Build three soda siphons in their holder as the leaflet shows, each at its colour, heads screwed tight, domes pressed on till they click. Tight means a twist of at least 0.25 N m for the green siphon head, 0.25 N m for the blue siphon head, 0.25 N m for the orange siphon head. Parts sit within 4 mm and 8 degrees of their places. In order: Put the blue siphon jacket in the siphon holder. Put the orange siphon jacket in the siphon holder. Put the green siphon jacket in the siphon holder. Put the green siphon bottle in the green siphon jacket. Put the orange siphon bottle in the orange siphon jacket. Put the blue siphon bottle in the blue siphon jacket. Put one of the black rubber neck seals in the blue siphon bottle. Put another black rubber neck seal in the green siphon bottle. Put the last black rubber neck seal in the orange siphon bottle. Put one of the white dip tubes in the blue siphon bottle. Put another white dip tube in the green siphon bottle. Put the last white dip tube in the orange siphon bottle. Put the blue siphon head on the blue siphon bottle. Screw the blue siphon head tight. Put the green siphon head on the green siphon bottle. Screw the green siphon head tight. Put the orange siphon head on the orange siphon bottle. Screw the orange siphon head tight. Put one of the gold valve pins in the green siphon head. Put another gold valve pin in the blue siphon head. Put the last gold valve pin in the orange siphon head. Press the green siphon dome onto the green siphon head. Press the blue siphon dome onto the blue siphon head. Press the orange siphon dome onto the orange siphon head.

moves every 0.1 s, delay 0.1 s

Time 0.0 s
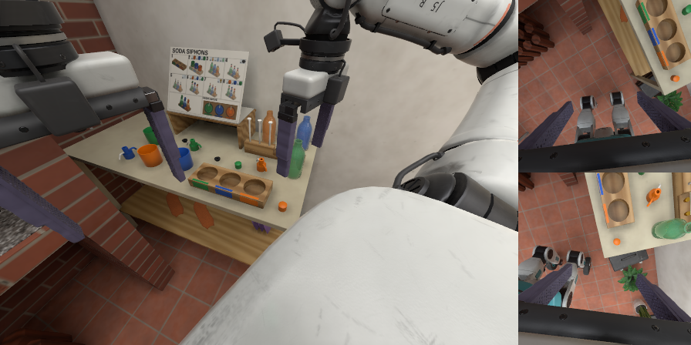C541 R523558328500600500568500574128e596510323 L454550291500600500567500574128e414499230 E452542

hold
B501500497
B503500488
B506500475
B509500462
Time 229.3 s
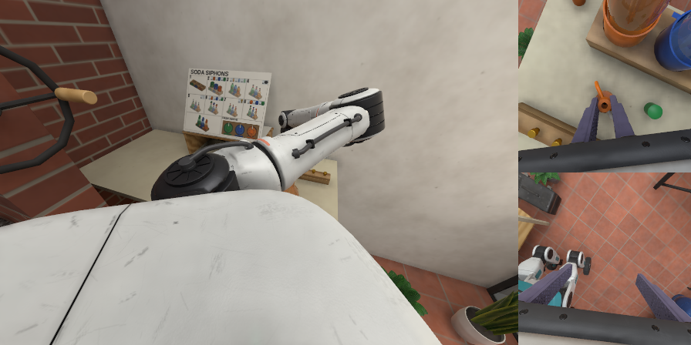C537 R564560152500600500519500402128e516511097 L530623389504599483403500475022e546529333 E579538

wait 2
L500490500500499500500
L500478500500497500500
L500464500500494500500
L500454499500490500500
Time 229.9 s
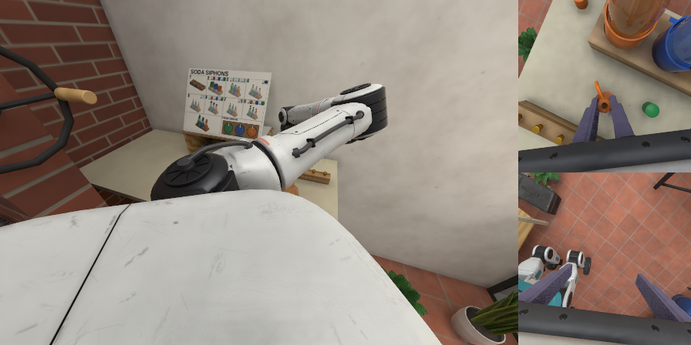C537 R564560152500600500519500402128e516511097 L530619389505599484404500473022e546526332 E579538

L500447493500485500500e500468487
L499445487500482500500
L497448479499481500500
L496452470499480501500
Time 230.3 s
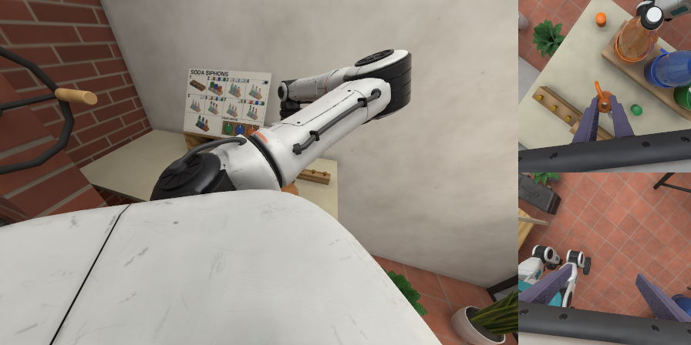C537 R564560152500600500519500402128e516511097 L530596386508599486412501453022e547513326 E579538

L495457463499479501500
L494462458499480500500
L493465456499482500500
L493468456498485501500
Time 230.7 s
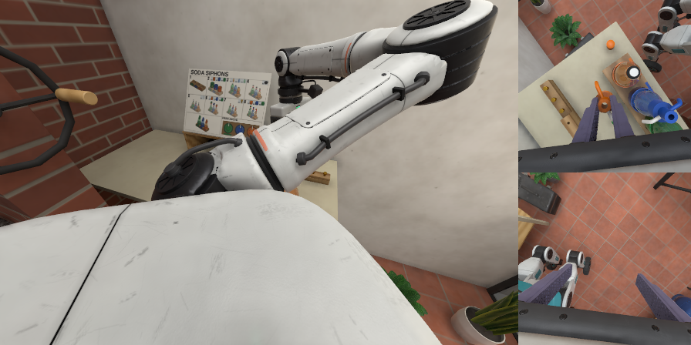C537 R564560152500600500519500402128e516511097 L527575368513599490433501425022e550501304 E579538

L495474463498488501500
L496481472499491500500
L497493482499494500500
L498503490499496501500
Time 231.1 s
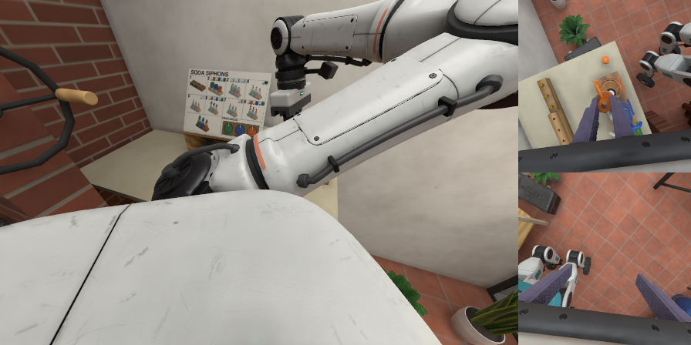C537 R564560152500600500519500402128e516511097 L525564353515599492447501415022e551499292 E579538

L499505496
hold
hold
hold
L500509500
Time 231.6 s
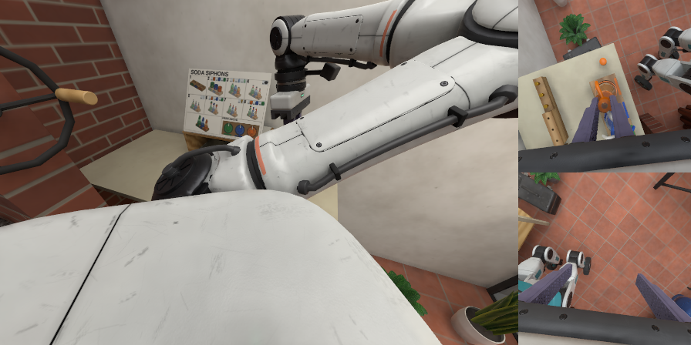C537 R564560152500600500519500402128e516512097 L524566352514599491450500414022e551500292 E579538

L500518500500500499500e501504503
L500521500e502505503
L500519500e503506503
L500515500
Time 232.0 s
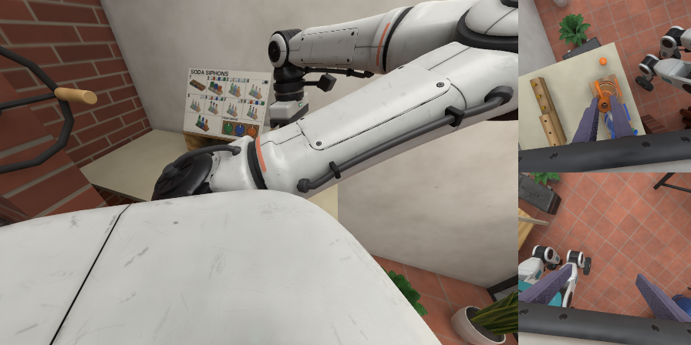C537 R564560152500600500519500402128e516511097 L524572351515598491450500414022e552501293 E579538

L500511500
L500509500
L500509500
L500506500
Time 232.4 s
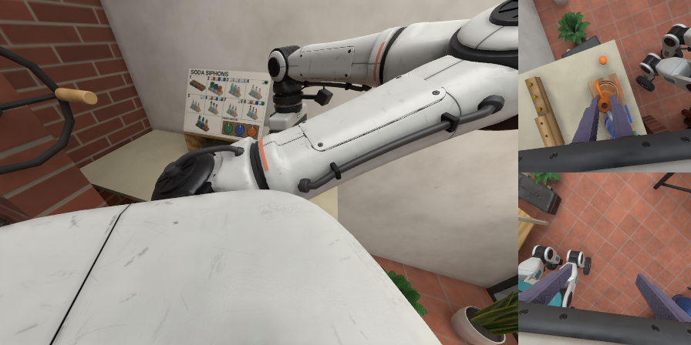C537 R564560152500600500519500402128e516512097 L524578351515598491450500414022e553504293 E579538

hold
hold
L500500501
hold
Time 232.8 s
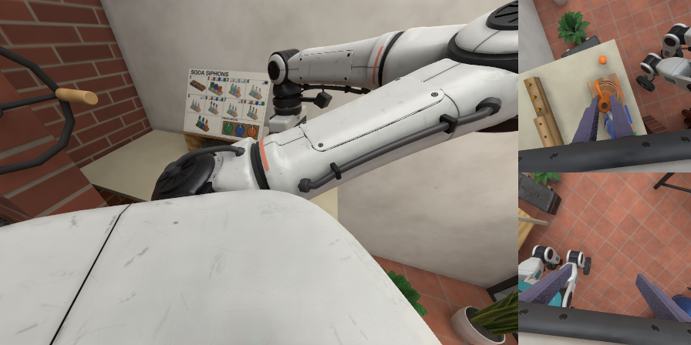C537 R564560152500600500519500402128e516512097 L524578352515598491450500414022e553504294 E579538

hold
hold
L500501500500500500515
L500501500500500500514
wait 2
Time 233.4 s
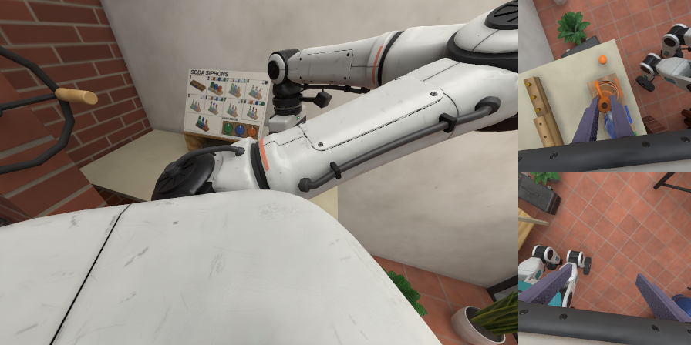C537 R564560152500600500519500402128e516512097 L524578352515598491450500414030e553504294 E579538

hold
L500494500500499500500
L500488500500496500500
L502490500502490503500
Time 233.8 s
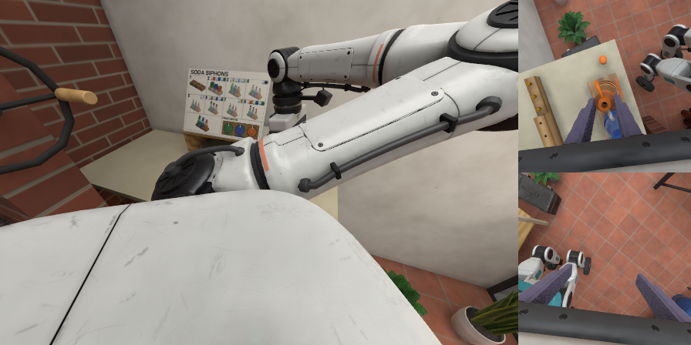C537 R564560152500600500519500402128e516512097 L524576352516598492452500412036e553504293 E579538

L503495499503484507500
L501499499502473509500
L498500501501461509500
L497501502500453507500e508522493
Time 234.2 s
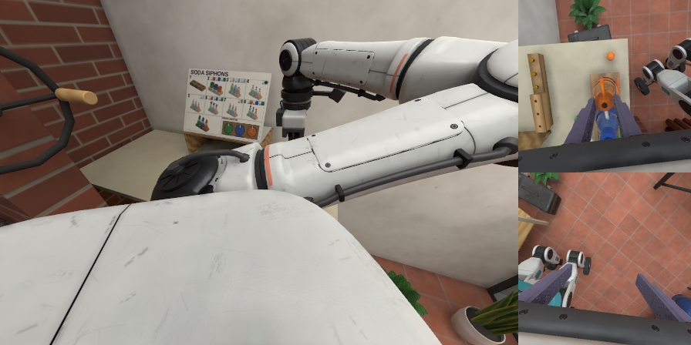C537 R564560152500600500519500402128e516511097 L525575351506600498483500402036e556509287 E579538

L498501501500449505500
L499500500500447502500
L500500500499447500500
L500501500499449500500e503512506
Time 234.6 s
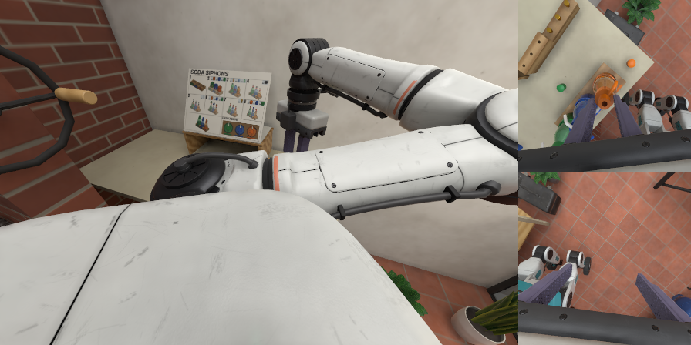C537 R564560152500600500519500402128e516511097 L524575352500600501557500418036e559519286 E579538

L500501500500452500500
L500501500500461500500
L500501500500472500475
L500501500500484500500
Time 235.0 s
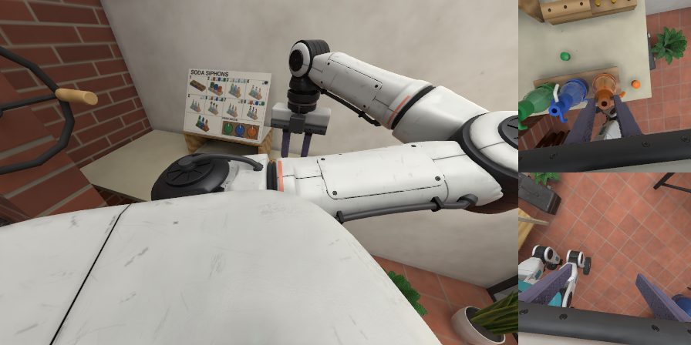C537 R564560152500600500519500402128e516512097 L524575352500600500595500470036e560525288 E579538

hold
L500500500
hold
hold
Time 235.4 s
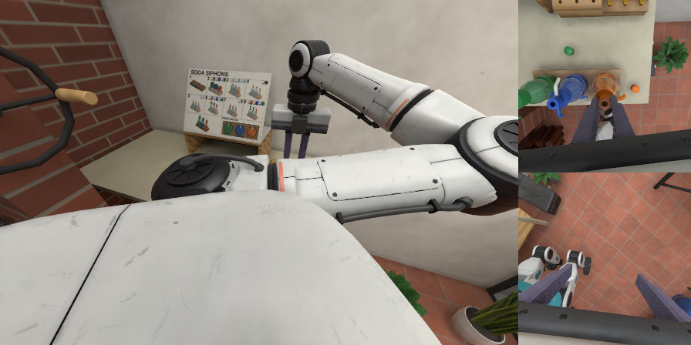C537 R564560152500600500519500402128e516512097 L524576352500600500598500479023e560526288 E579538

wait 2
L500503500500510500500
L500505500500521500500
L500505500500533500500
L500505500500542500500e497488496
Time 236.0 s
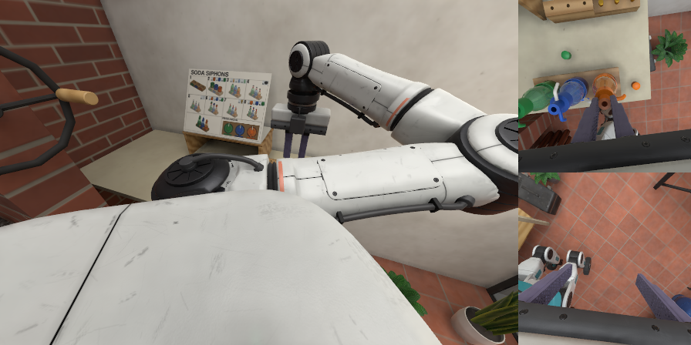C537 R564560152500600500519500402128e516512097 L524576352500600501593500464023e560525288 E579538

L500505500499549500500e497485495
L500505500499553500500
L500505500500554500500
L500505499500554500500
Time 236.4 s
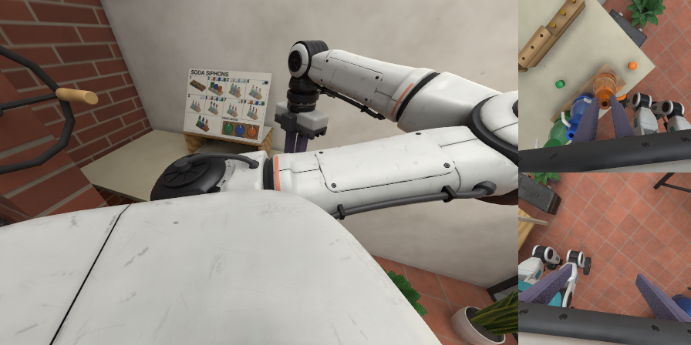C537 R564560152500600500519500402128e516512097 L524576352501600500538500407023e559518286 E579538

L500505500500553500500e496486496
L500505500500553500500e495484496
L500505500500554500500e495485496
L500505500500554500500e494485496
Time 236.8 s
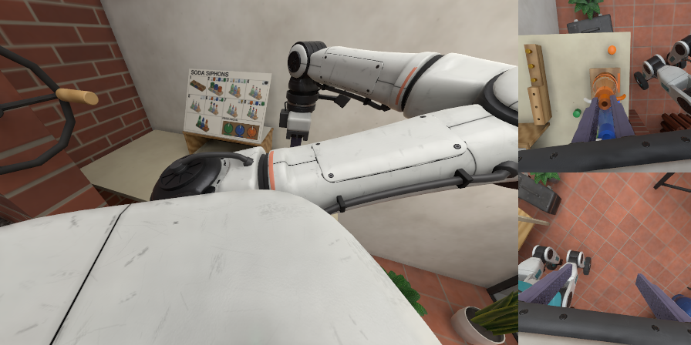C537 R564560152500600500519500402128e516512097 L524576352501600500469500405023e557513285 E579538

L500505500500554501500e493485497
L500505500500554500500
L500505500500554500500
L500505500500554500500
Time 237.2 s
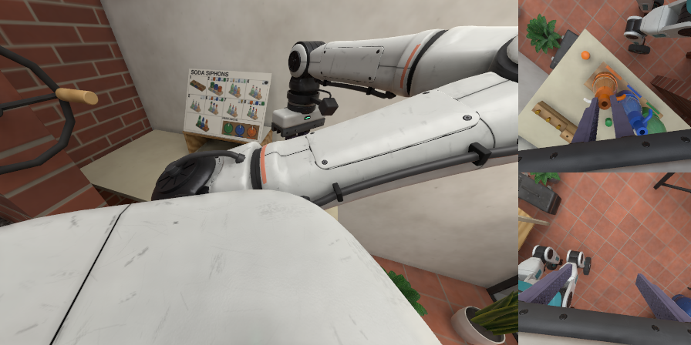C537 R564560152500600500519500402128e516512097 L524576352500600500405500467023e553504283 E579538

L500505500500554500500e491483498
L500505500500554500500e489481499
L500505500500554500500e489482499
L499505500499554500500e489482500
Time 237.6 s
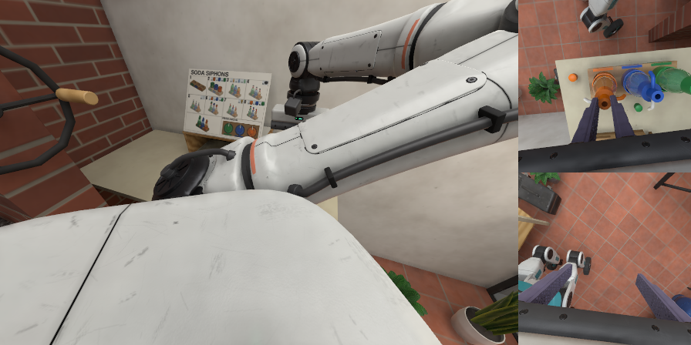C537 R564560152500600500519500402128e516512097 L524576352500600500412500547023e549496282 E579538

L499505500499554500500e488482501
L500505499500554500500e486482501
L500505499500554500500e485481501
L499505500500554500500e484481503
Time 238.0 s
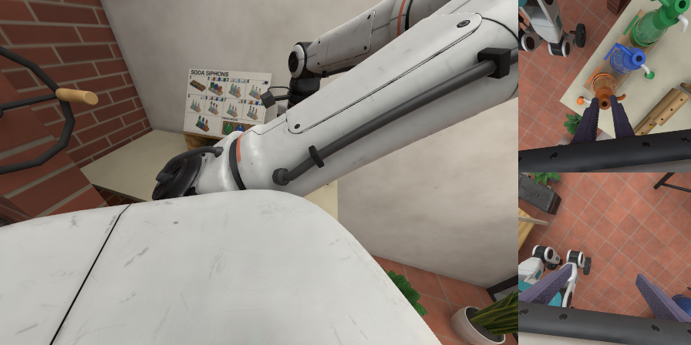C537 R564560152500600500519500402128e516512097 L524576352500600500464500593023e544490282 E579538

L499505500499554501500e482481504
L500505500499553501500
L500504500500551500500
L500504500500547500500
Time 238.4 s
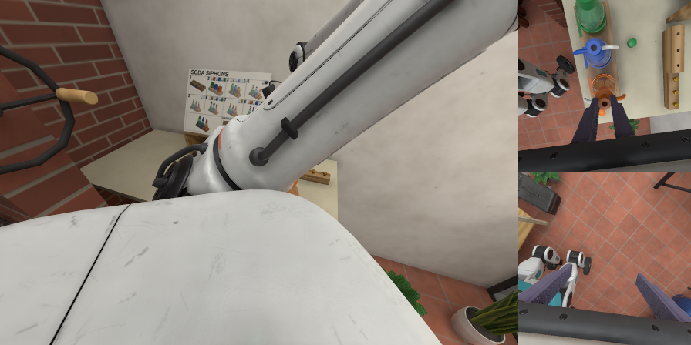C537 R564560152500600500519500402128e516512097 L524576352500600500543500590023e536481283 E579538

L500503500499537500500
L500502500499527500500
L500502499500515500500
hold
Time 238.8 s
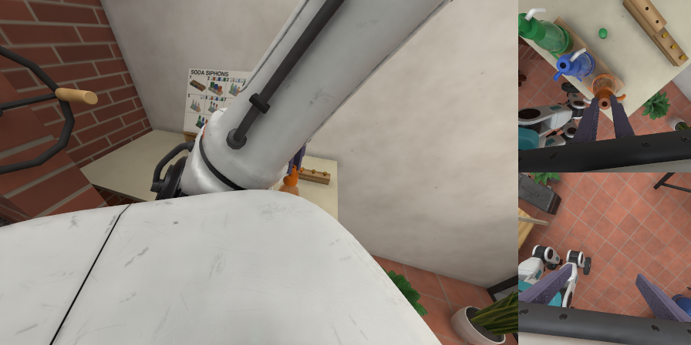C537 R564560152500600500519500402128e516511097 L524576352500600500585500553023e529475285 E579538

hold
hold
L500500500
hold
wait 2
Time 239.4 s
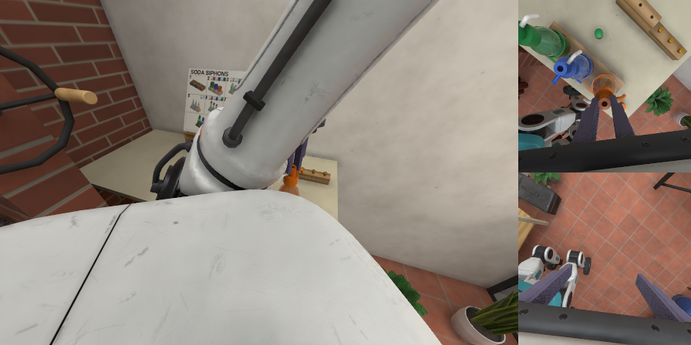C537 R564560152500600500519500402128e516511097 L524576352500600501587500550023e528475284 E579538

L500500500500500500515
L500500500500500500513
hold
hold
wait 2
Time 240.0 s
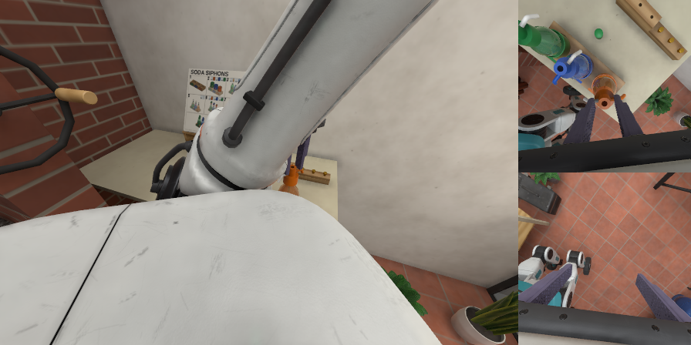C537 R564560152500600500519500402128e516511097 L524576352500600501587500550036e528474284 E579538

L500500500500496500500
L500499500500488500500
L500499500500477500500
L500499500500465500500
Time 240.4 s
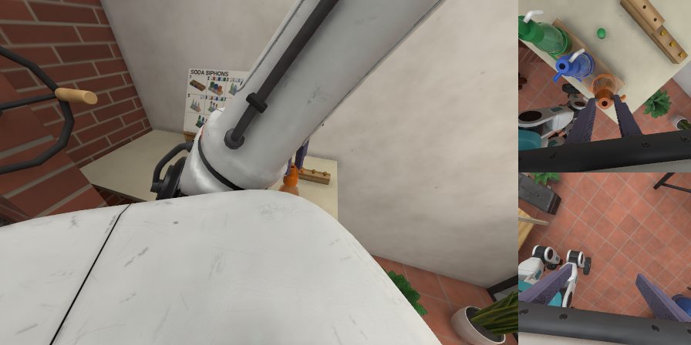C537 R564560152500600500519500402128e516511097 L524576352500600501579500561036e531476283 E579538

L500500500500457500500
L500501500500452500500
L500500500500450500500
L500500500500449500500
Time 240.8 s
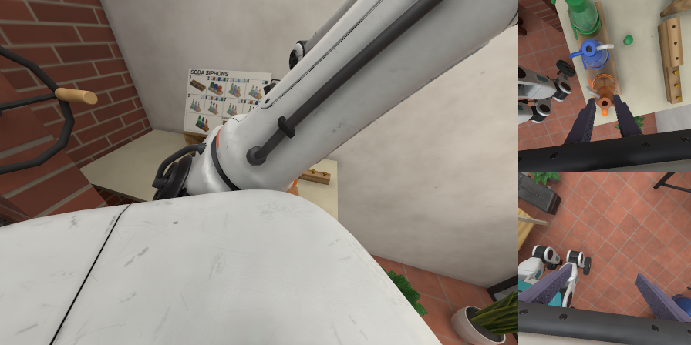C537 R564560152500600500519500402128e516511097 L524576352499600501533500594036e537482282 E579538

L500500500500448499500
L500500500500448499500
L499501500500449500500
L500501500500449500500
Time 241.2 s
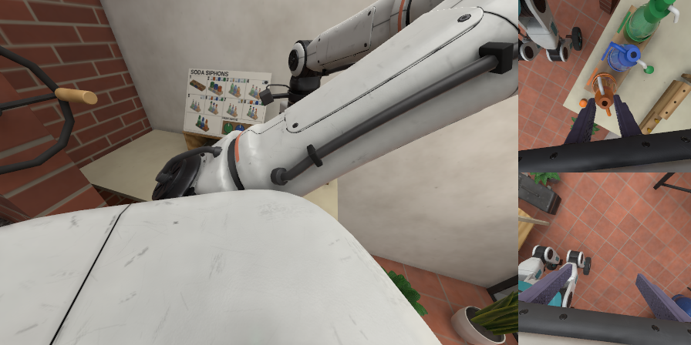C537 R564560152500600500519500402128e516511097 L524576352500600500447500585036e547493282 E579538

L500500500500449500500e510516502
L500500500500448500500
L500500500500448500500
L500500500500449500500
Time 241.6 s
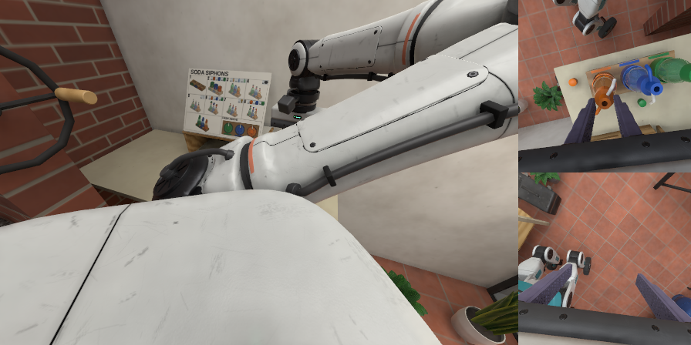C537 R564560152500600500519500402128e516511097 L524575352500600500402500522036e552501282 E579538

L500501500500449500500e508515503
L500501499500448500500
L500500500500448500500
L500500500500449500500
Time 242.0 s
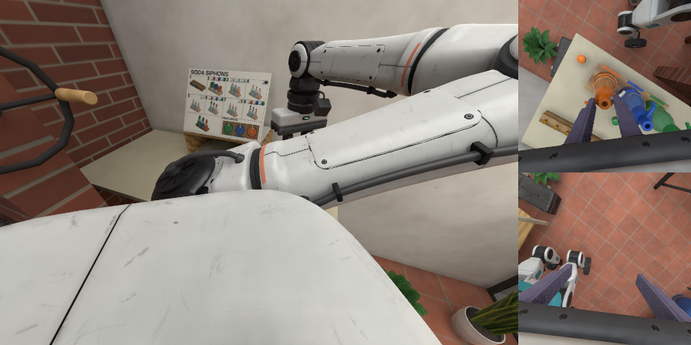C537 R564560152500600500519500402128e516512097 L524576352500600500411500455036e555507283 E579538

L500500500500449500500
L500500500500448500500e505514503
L500500500500448499500
L500500500500449499500
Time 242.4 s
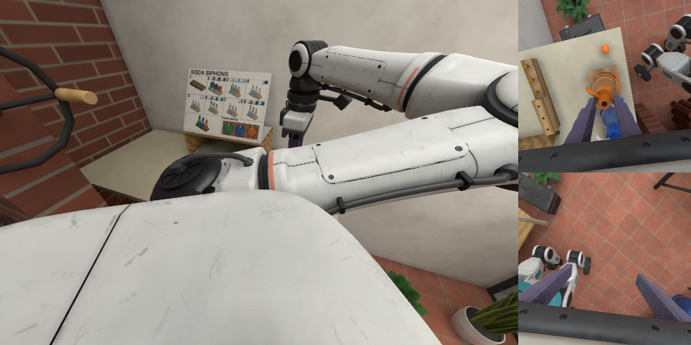C537 R564560152500600500519500402128e516512097 L524576352500600500479500402036e558516285 E579538

L500500500499449500500
L500500500499448500500e503512505
L500501500500449500500
L500500500500452500500
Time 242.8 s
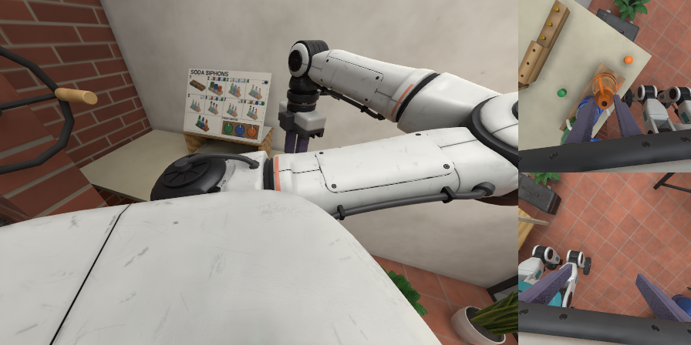C537 R564560152500600500519500402128e516511097 L524575352500600500555500417036e559522287 E579538

L500500500500458500500
L500501500500468500500
L500502500500478500475
hold
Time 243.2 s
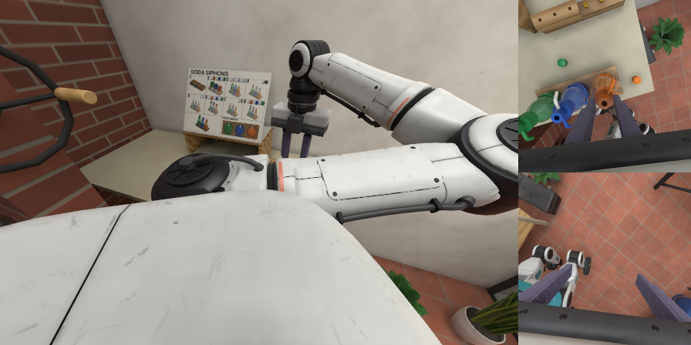C537 R564560152500600500519500402128e516511097 L524576352500600501590500456036e560526288 E579538

L500500500500498500500
hold
hold
L500500500
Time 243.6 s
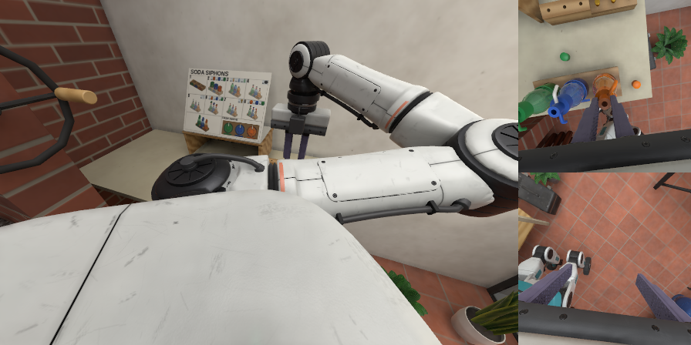C537 R564560152500600500519500402128e516511097 L524576352500600501593500464023e560527288 E579538

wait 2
L500502500500509500500
L500505500500520500500e499495498
L500505500500531500500e498490497
L500505500500540500500
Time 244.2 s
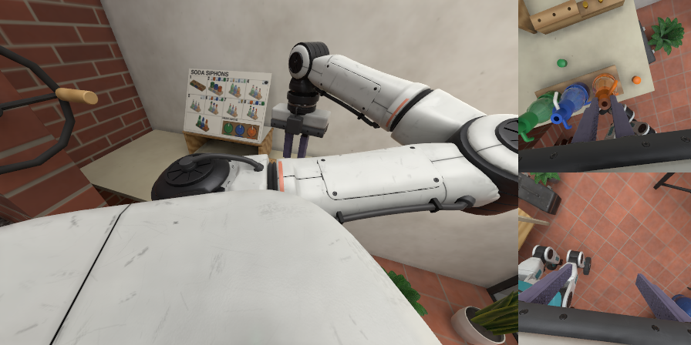C537 R564560152500600500519500402128e516512097 L524576352500600501580500440023e560524288 E579538

L500505500499546500500
L500505500499549500500
L500505500500550500500
L500505499500551500500e496486495
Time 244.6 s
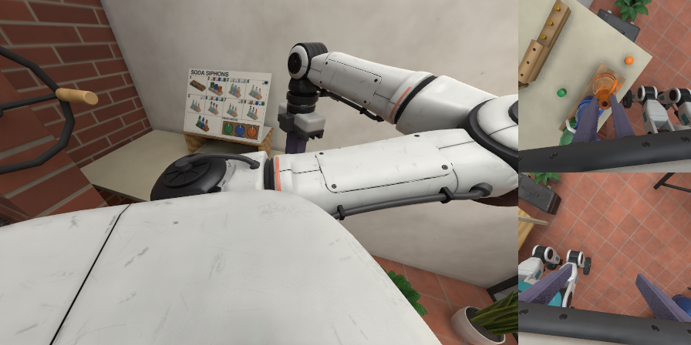C537 R564560152500600500519500402128e516512097 L524576352501600500530500405023e559521287 E579538

L500505500500551500500
L500505500500550500500
L500505500500550501500
L500505500500551501500
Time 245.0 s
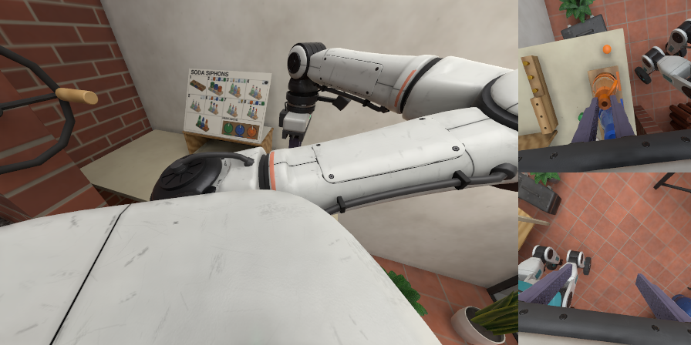C537 R564560152500600500519500402128e516511097 L524576352500600500447500415023e557513285 E579538

L500505500500551500500e494485497
L500505500500551500500e493483497
L500505500500551500500e494485497
L500505500500550500500e493486498
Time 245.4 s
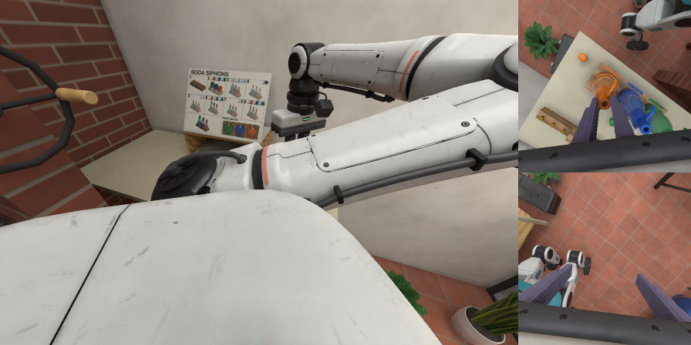C537 R564560152500600500519500402128e516512097 L524576352500600500406500467023e555508284 E579538

L500505499500550500500e492485498
L500505499500551500500
L499505500499551500500
L499505500499551500500
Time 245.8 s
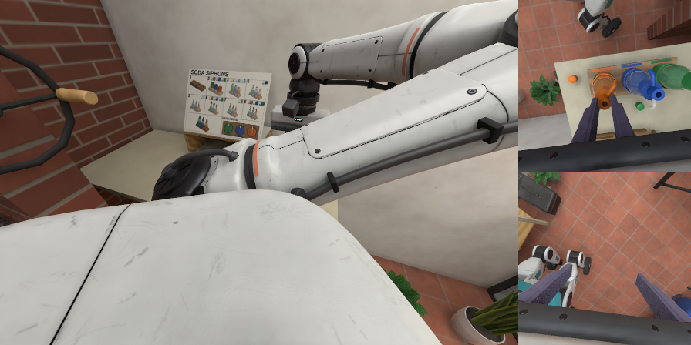C537 R564560152500600500519500402128e516511097 L524577352500600500409500541023e552501282 E579538

L500505500500550501500
L500505499500550501500e488483499
L499505500499551500500
L499505500499551500500
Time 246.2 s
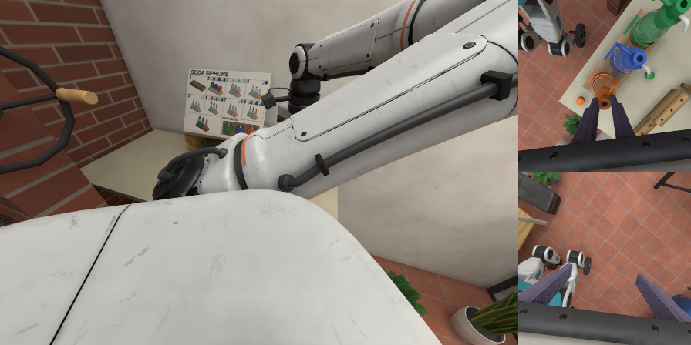C537 R564560152500600500519500402128e516512097 L524577352500600501463499593023e547493282 E579538

L500505499499551500500
L500505499500550501500
L499505500500550500500
L499505500499550500500e479478507
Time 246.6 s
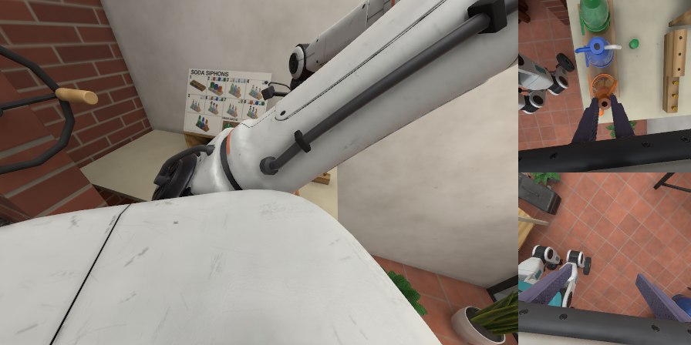C537 R564560152500600500519500402128e516511097 L524577352500600501537499593023e541486282 E579538

L500504500499548500500e471473509
L500504499500544500500e466472510
L500503500500535500500e468477511
L500502500500525500500
